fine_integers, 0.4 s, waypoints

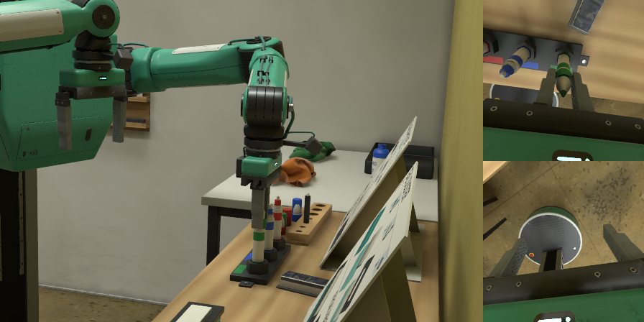R 458 -202 255, 0 0 -100, 0 -100 0, 110. L 678 1 112, 0 1 -100, 33 -94 -1, 23. Base. Camera 1360 -1026 453, -57 80 -19, 81 58 4
45827,-20249,25484,-31406,5,40,11000,67829,57,11151,-30912,-5240,51,2262,0,0,0

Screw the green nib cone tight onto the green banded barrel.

45840,-20235,25508,-31413,6,46,11000,67872,23,11156,-30286,7986,53,1697,0,1,0
